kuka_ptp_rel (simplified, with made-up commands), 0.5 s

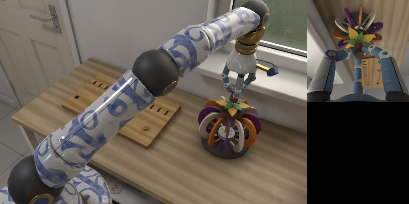R joints 33 53 26 42 -20 88 -155, 617 -250 238, 0 0 -100, -75 66 0, 16, tips 0 -14 146, 16 9 146, -14 8 146. Torso joints 572. Base. Camera -85 -388 816, 62 39 -68, 52 -86 -2

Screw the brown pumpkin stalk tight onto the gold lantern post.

PTP_REL {A1 0.10, A2 -0.08, A3 -0.02, A4 0.56, A5 0.03, A6 -0.46, A7 0.09}
GRIP(1.5)
